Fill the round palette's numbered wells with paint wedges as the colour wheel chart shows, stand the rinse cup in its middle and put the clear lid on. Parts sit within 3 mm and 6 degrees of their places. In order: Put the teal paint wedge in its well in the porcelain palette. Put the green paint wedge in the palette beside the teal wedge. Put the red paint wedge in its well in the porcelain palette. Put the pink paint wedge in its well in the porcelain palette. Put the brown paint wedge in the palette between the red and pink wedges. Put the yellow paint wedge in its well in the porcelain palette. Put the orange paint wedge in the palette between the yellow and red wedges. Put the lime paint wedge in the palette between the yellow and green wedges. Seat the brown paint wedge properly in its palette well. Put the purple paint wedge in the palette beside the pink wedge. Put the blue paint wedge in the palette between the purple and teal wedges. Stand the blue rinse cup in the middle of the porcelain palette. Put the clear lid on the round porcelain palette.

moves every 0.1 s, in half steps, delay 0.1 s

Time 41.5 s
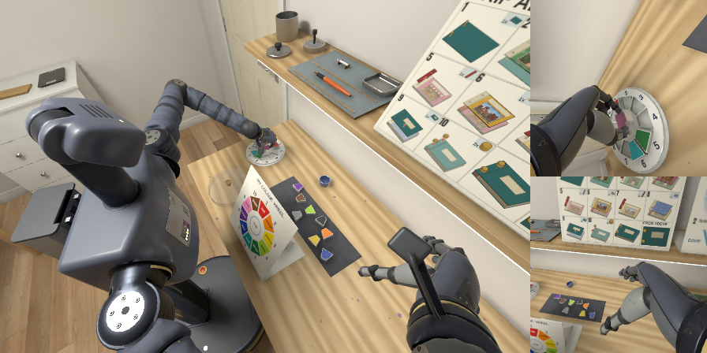C551 R544598286481582554594500534096t515488623i521606624m504606625r487607622l472604602e493621217 L482712470481594529407492464016t515475624i516433625m506455562r490458556l478459551e400624464

L483516588505532490500
L491516563503522492500
L493512538502514496500
L496512517500506497500
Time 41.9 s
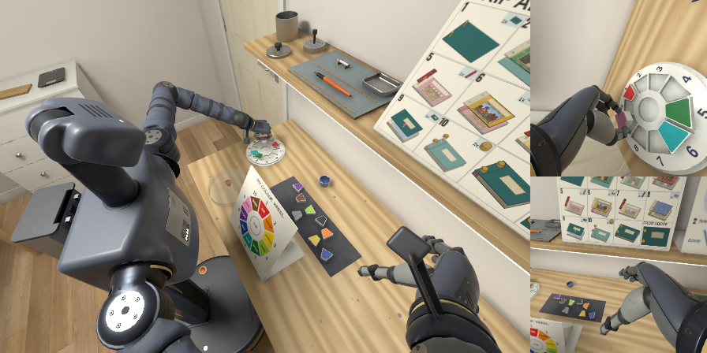C551 R544598286481582554594500534096t515488623i521606624m504606625r487607622l472604602e493621217 L479715489494593536401499487016t515475624i516433625m506455562r490458556l478459551e392624462

L500512506
L500508500
hold
hold
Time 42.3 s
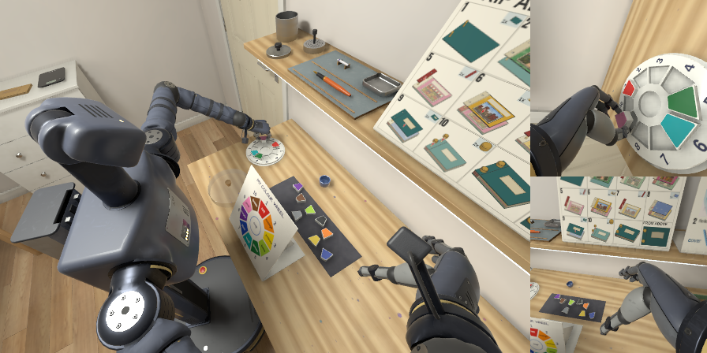C551 R544598286481582554594500534096t515488623i521606624m504606625r487607622l472604602e493621217 L478717491496593536401500490016t515475624i516433625m506455562r490458556l478459551e392624462

hold
L499506498515496503500
L502514499529494507500
L505514496527496504500
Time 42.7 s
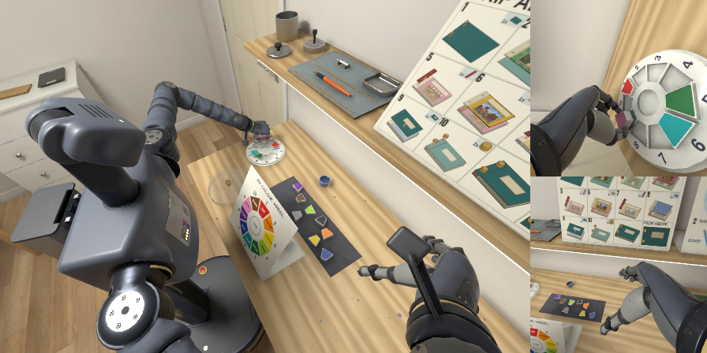C551 R544597286481582554594500534096t515488623i521606624m504606625r487607622l472604602e493621217 L478719492493589545401499487016t515475624i516433625m506455562r490458556l478459551e395625463

L503514495517498501500
L501508492510500499500
L499504490503500500500
L499502496492500499500
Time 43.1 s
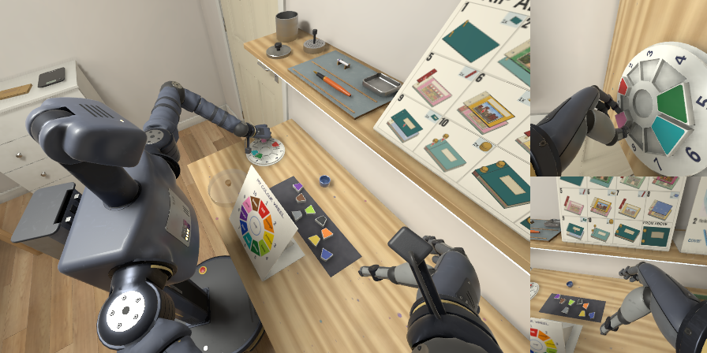C551 R544598286481582554594500534096t515488623i521606624m504606625r487607622l472604602e493621217 L478720491493585553401500487016t515475624i516433625m506455562r490458556l478459551e398625463

L500502503482500500500
L499502508477500498500
L499502508477500498500
L500500506486500499500t502487497r500499500
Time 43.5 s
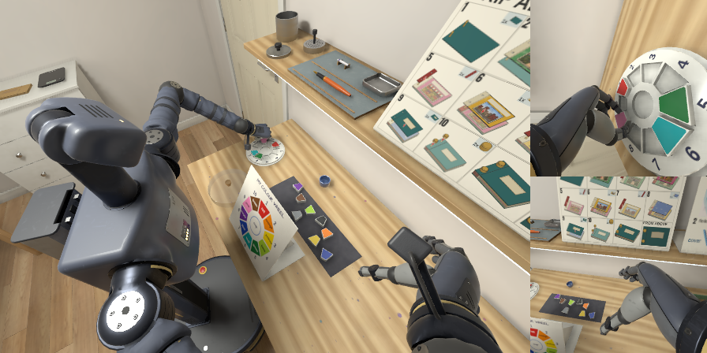C551 R544598286481582554594500534096t515488623i521606624m504606625r487607622l472604602e493621217 L478721491493592539401498487016t515475624i516433625m506455562r490458556l478459551e396625463

hold
L500500500
hold
Lt502490498i501509498
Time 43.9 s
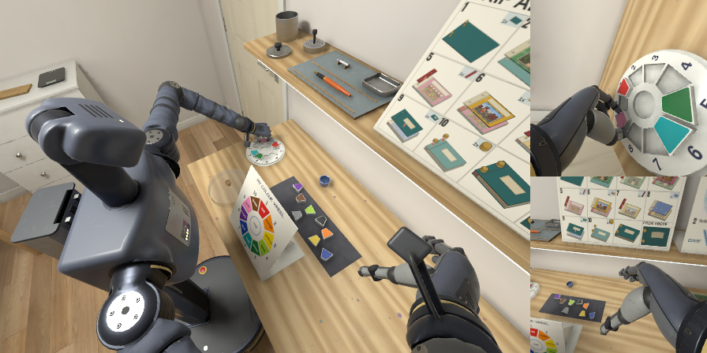C551 R544598286481582554594500534096t515488623i521606624m504606625r487607622l472604602e493621217 L478721491494593537401498487016t515475624i516433625m506455562r490457556l478459551e396625463

Lt500497499i500503499
L500498500t500501500i500499500
Lt500502500i500498500
Lt500503500i500497500
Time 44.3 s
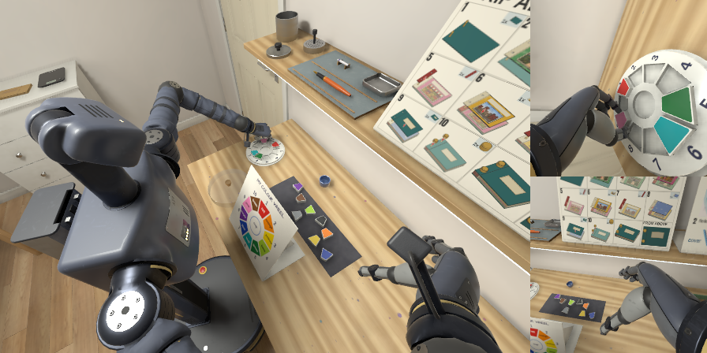C551 R544598286481582554594500534096t515488623i521606624m504606625r487607622l472604602e493621217 L478721491494593537401498487019t515477624i515431625m506455562r490457556l478459551e396625463

Lt500504500i500496500
L500496500t500508500i500491500m500501505r500501502l500500503
L499490498m500501506r500502506l500501503
L500482497499500498500m500499507r500502506l501502506
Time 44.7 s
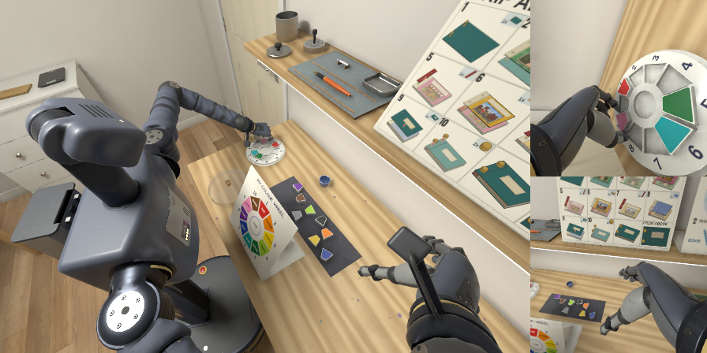C551 R544598286481582554594500534096t515488623i521606624m504606625r487607622l472604602e493621217 L478720491494593537401498487029t515484624i515423625m506456567r490459559l478459553e395625463

L504472489496500498500m500500506r500500502
L509464477494500500500m500500505r500500502l500500503
L521464453489500499500r500500502l500500502
L530472430482500497500m500500502
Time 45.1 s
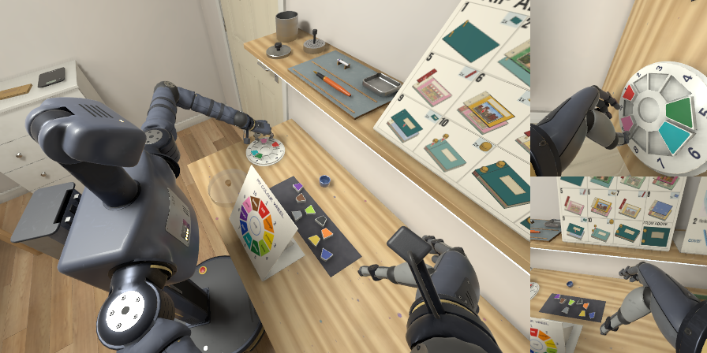C551 R544598286481582554594500534096t515488623i521606624m504606625r487607622l472604602e493621217 L480714487494594534401499487032t515485624i515421625m506456573r490459562l478460558e392624462

L538486412477498498500r500500502
L543496400475498498500r500500502l501500501
L545500396473498496500
L544500397473498496500r500500501
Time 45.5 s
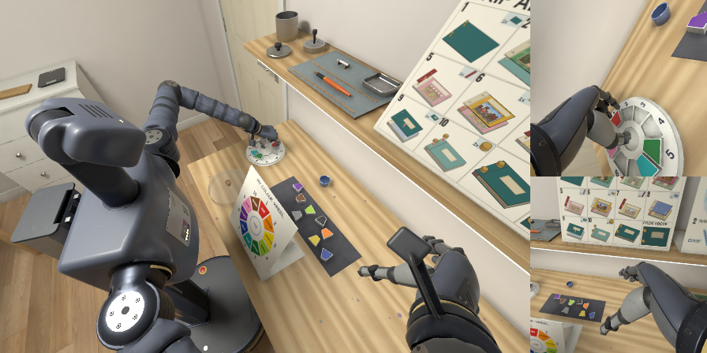C551 R544598286481582554594500534096t515488623i521606624m504606625r487607622l472604602e493621217 L490712464497599516401499486032t515485624i515421625m506456574r490459565l479461559e398624463

L544498394473500496500
L544498394473500496500
L544500397475498495500
L545500396474498494500
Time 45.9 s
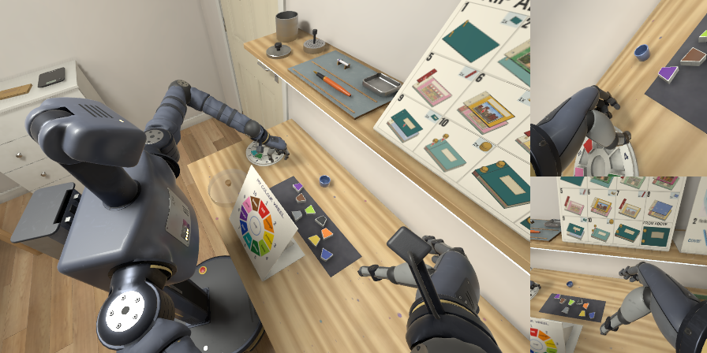C551 R544598286481582554594500534096t515488623i521606624m504606625r487607622l472604602e493621217 L500712441500600496401499485032t515485624i515421625m506456574r490460566l479461560e409626464

L545500396472500495500e560508496
L545500396473500496500e567506492
L544506397473498496500
L542514398475498495500
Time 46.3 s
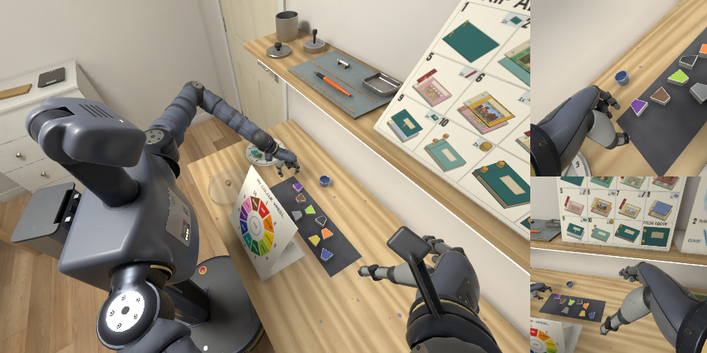C551 R544598286481582554594500534096t515488623i521606624m504606625r487607622l472604602e493621217 L510712418503597476401499484032t515485624i515421625m506456574r490460566l479461560e423628462

L539520407478498495500
L533522422480500496500
L523520444485500497500
L514516467490500498500
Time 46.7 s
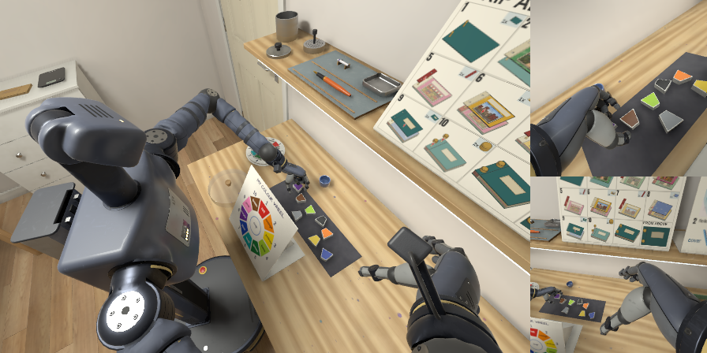C551 R544598286481582554594500534096t515488623i521606624m504606625r487607622l472604602e493621217 L517716401505593464401500484032t515485624i515421625m506456574r490460566l479461560e432634460

L505508485
L502502496
hold
hold
L498516501t500492500i500508500
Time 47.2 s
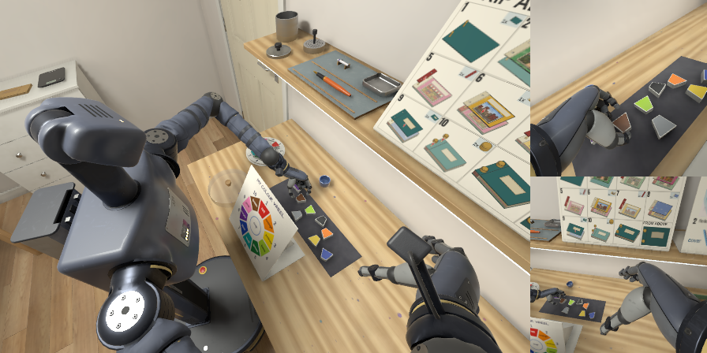C551 R544598286481582554594500534096t515488623i521606624m504606625r487607622l472604602e493621217 L518717398506592461401500484032t515485624i515421625m506456574r490460566l479461560e435637458

L497528505t500497500i500503500
L498526504t500493499i500506499m500500498r500500499l500500499
L498516501t500497500i500505500m500501500r500500501l500501500
L500508500m500500501r500500501
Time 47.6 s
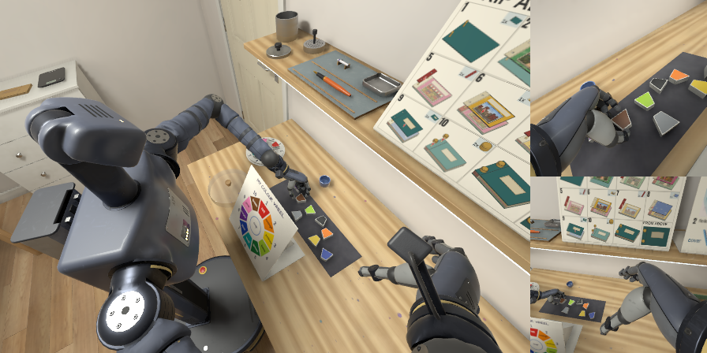C551 R544598286481582554594500534096t515488623i521606624m504606625r487607622l472604602e493621217 L518722399506592461401500484024t515480624i515426625m506456574r490460565l479461559e435640458

L500504500t500502501i500500501m500500501
Lt500497499i500503499r500500499
L500498500t500491499i500508498m500500497r500500497l500499498
L500486500t501488498i501512497l501500497
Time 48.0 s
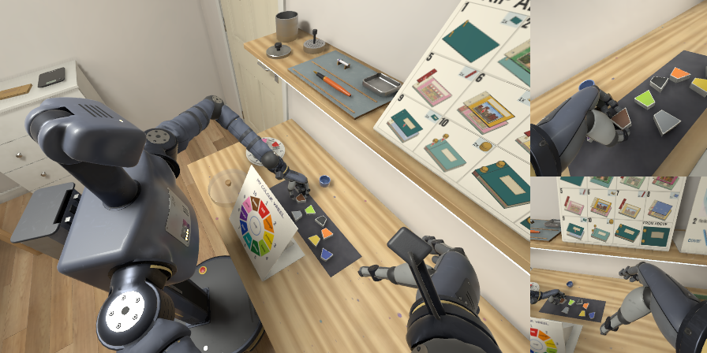C551 R544598286481582554594500534096t515488623i521606624m504606625r487607622l472604602e493621217 L518723399506592461401500484022t515479624i515429626m506457574r490460566l479462560e435640457

L498472501m500500497r500500497l501499497
L495458512500496500500t501488497i502513497m500500497r500500497l501499497e486468512
L489450530500494500500m500500497r500500497
L480454557500490500500m500500497r500500497l500500498
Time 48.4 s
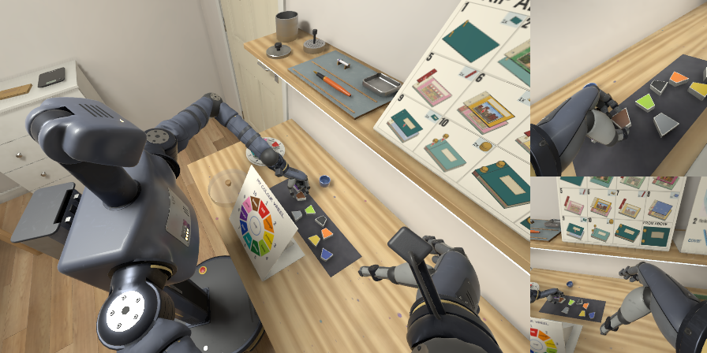C551 R544598286481582554594500534096t515488623i521606624m504606625r487607622l472604602e493621217 L518718400507592461401500483019t515477624i515431625m506456570r490460562l479460556e434637459

L471466580500484500500t501488498m500500497r500500497l500500498
L465480601498480501500
L461494615498478501500m500500497r500499497l500499498
L459500622500478500500
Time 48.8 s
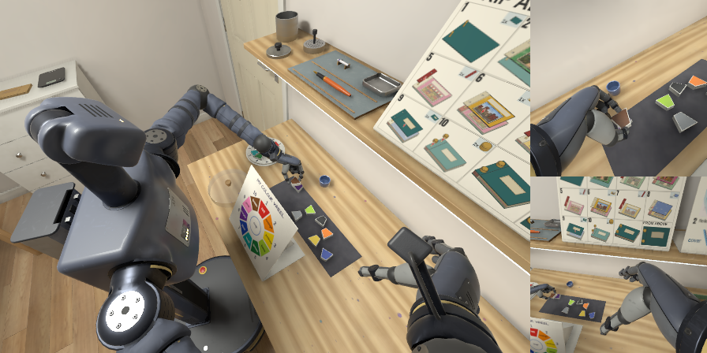C551 R544598286481582554594500534096t515488623i521606624m504606625r487607622l472604602e493621217 L511710419511592462405500470018t515477624i516431625m506456566r490460558l479460553e416629463

L459502622500476500500
L458500620500476500500m500499498r500499499l500499499
L458500620500476500500
L458500620500476500500
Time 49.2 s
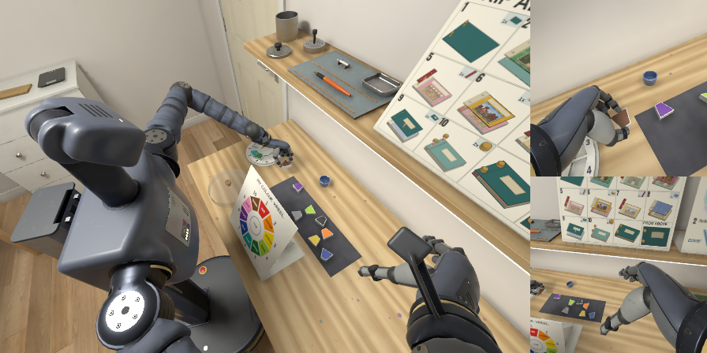C551 R544598286481582554594500534096t515488623i521606624m504606625r487607622l472604602e493621217 L503710442517592464410500456019t515477624i516431625m506456564r490459557l478459552e405626464

L459502622501478502500r499499499
L459506622501478502500
L460510619500476500500
L463514608502478499500
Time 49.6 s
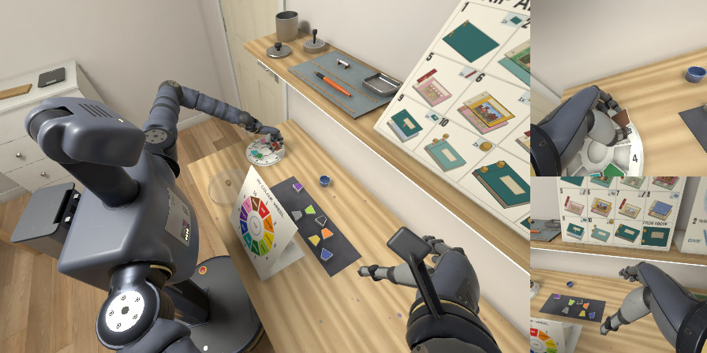C551 R544598286481582554594500534096t515488623i521606624m504606625r487607622l472604602e493621217 L494711468523592468419499441019t515477624i516431625m506455563r490458556l478458551e396624463

L469520593502482499500
L478518566500486500500
L485514541
L494512521501496502500
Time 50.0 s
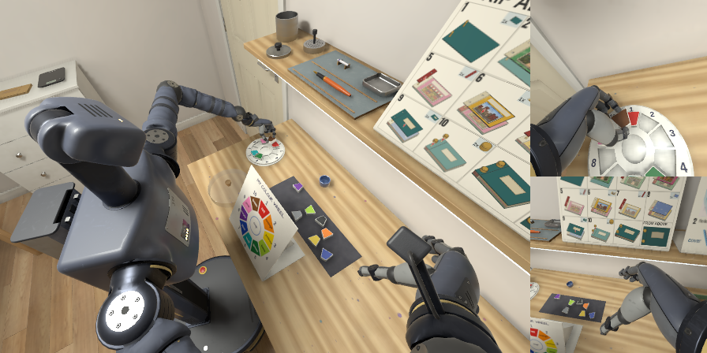C551 R544598286481582554594500534096t515488623i521606624m504606625r487607622l472604602e493621217 L487714488528592471428500430019t515477624i516431625m506455563r490457556l478458551e395624463

L498512507
L500508500
hold
hold
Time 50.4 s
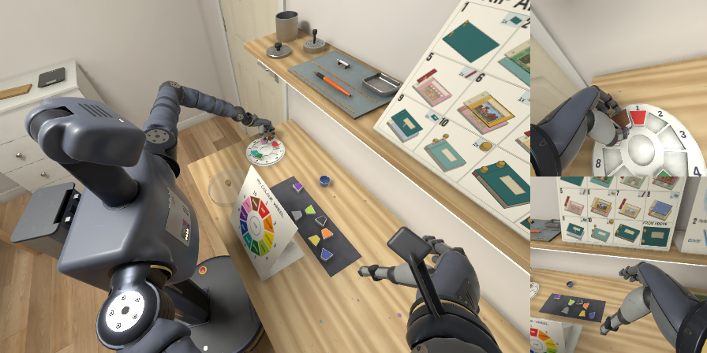C551 R544598286481582554594500534096t515488623i521606624m504606625r487607622l472604602e493621217 L486717490528592472429500429019t515477624i516431625m506455563r490457556l478458551e397625463

hold
hold
Lt503487497
hold
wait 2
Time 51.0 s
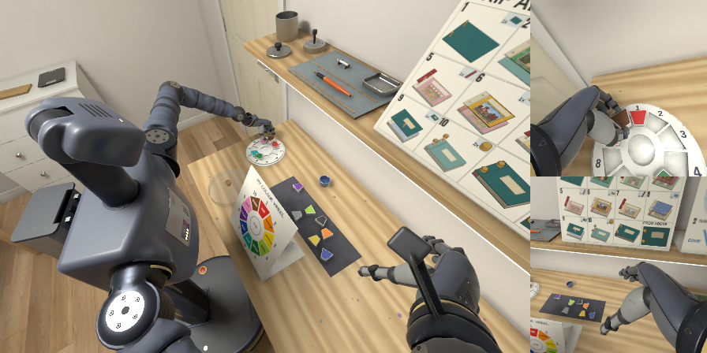C551 R544598286481582554594500534096t515488623i521606624m504606625r487607622l472604602e493621217 L486717491527592472429500429019t516477624i516431625m506455563r490457556l478458551e397625463

hold
Lt501488497
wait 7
Le500502500
Le500502500
Le500500500
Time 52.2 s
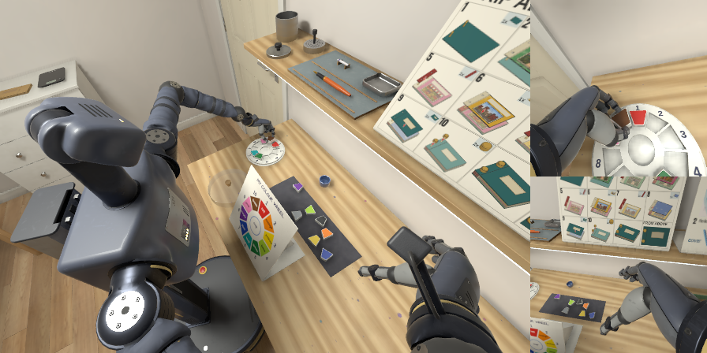C551 R544598286481582554594500534096t515488623i521606624m504606625r487607622l472604602e493621217 L486717491527592472429500429019t516477624i516431625m506455563r490457556l478458551e397625463

Le500500500
Lt500488498e500500500
Le500500500
Le500500500
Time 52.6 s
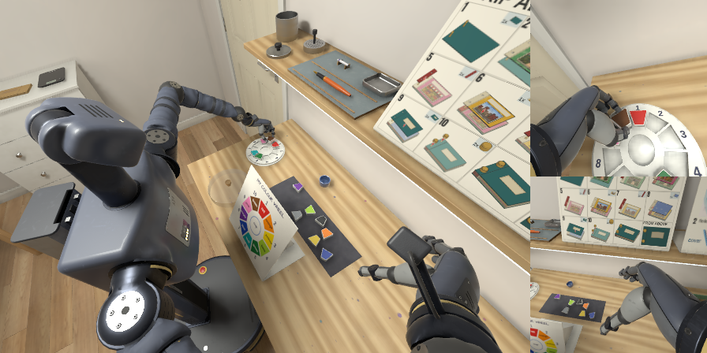C551 R544598286481582554594500534096t515488623i521606624m504606625r487607622l472604602e493621217 L486717491527592472429500429019t516477624i516431625m506455563r490457556l478458551e397625463

Le500500500
Le500500500
Le480526496
L500500500499500498500e474536494
L499502498e465552490
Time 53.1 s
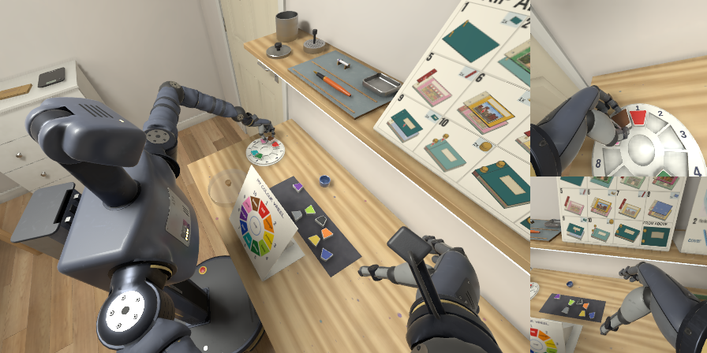C551 R544598286481582554594500534096t515488623i521606624m504606625r487607622l472604602e493621217 L487717490528592472429500429019t515477624i516431625m506455563r490457556l478458551e397625463

Le453570485
Le442592478
Le499498498
L498504501509494495500e497498497
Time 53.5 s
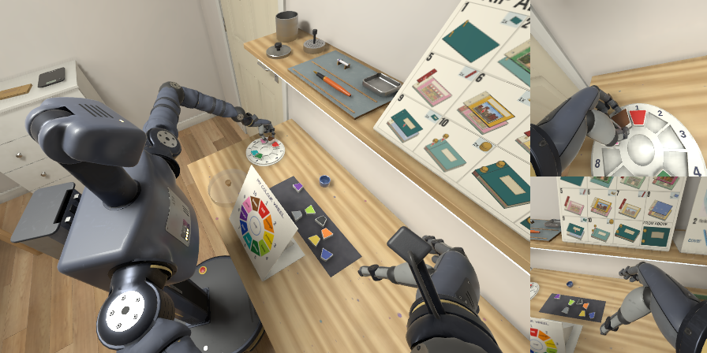C551 R544598286481582554594500534096t515488623i521606624m504606625r487607622l472604602e493621217 L486717490528592472429500429019t515477624i516431625m506455563r490457556l478458551e397625463

L497512503517490489500
Re503500500 L497514497520492486500e500508500
L498510494520494486500e502498499
L499508490e486516496
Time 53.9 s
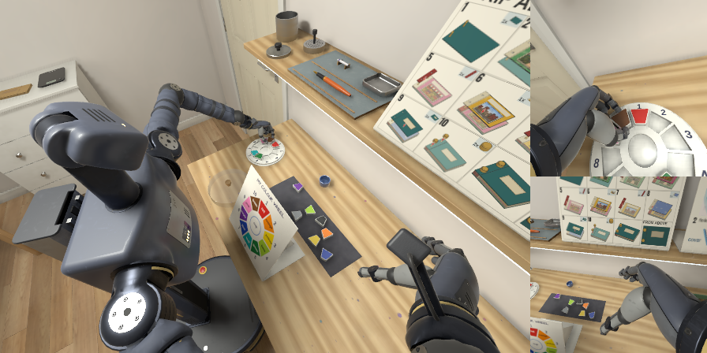C551 R544598286481582554594500534096t515488623i521606624m504606625r487607622l472604602e493622218 L486719491531592477431505427019t515477624i516431625m506455563r490457556l478458551e396626463

Re500502497 L502516480514498485500
L505500485505500488500e494504500
Re499494498 L511500491493502495500e511496501
L509506495483502504500e517500501
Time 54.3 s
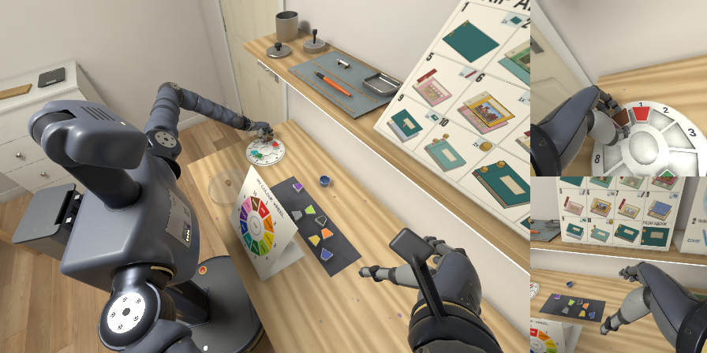C551 R544598286481582554594500534096t515488623i521606624m504606625r487607622l472604602e493621217 L485721490534592483433511426018t516476624i516430625m506455563r490457556l478458551e396627463

L505504503479500510500e517502501
L504504505484500509500e464572486
Re503500500 Le499518498
hold
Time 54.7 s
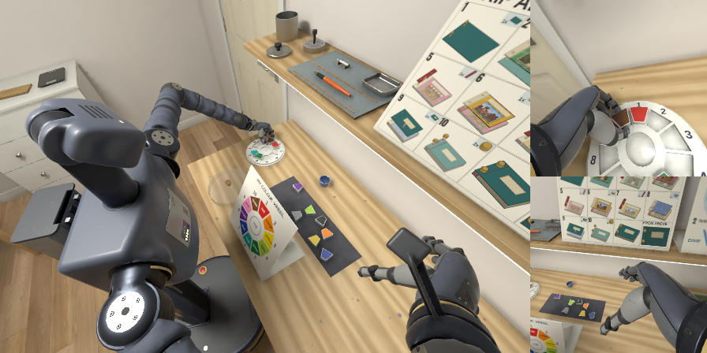C551 R544598285481582554594500534096t515488623i521606624m504606625r487607622l472604602e493622217 L486721491531592477434504425018t517476624i516431625m506455563r490457556l478458551e397628463

hold
Le502502499
hold
hold
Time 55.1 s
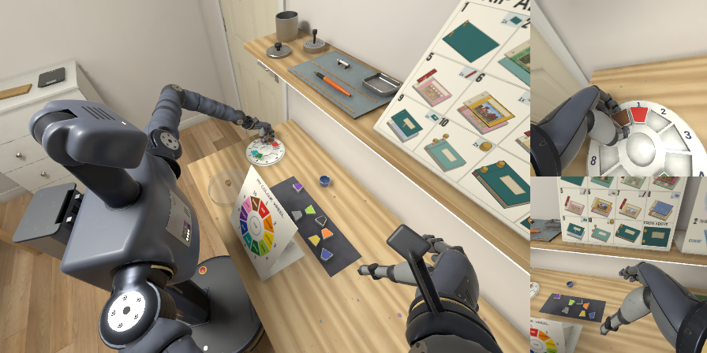C551 R544598286481582554594500534096t515488623i521606624m504606625r487607622l472604602e493621217 L486721491529591472433498426018t516476624i515431625m506455563r490457556l478458551e397628463

L500498500t501490498i501510498
Lt501496499i501504499
Lt500501500i500499500
Lt500502500i500498500
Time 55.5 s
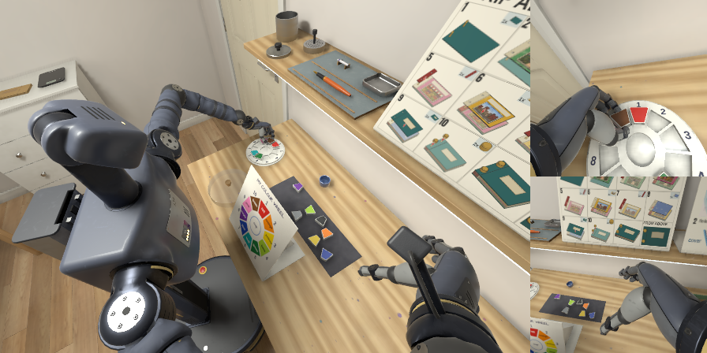C551 R544598286481582554594500534096t515488623i521606624m504606625r487607622l472604602e493621217 L486721491529591472433498426019t516477624i515430625m506455563r490457556l478458551e397628463

L502496499t500503500i500497500
L502494499t500504500i500496500
L500490500t500506500i500495500m500501504r500500503l501502502
L499482498t499504500m500502507r500501503l501503503
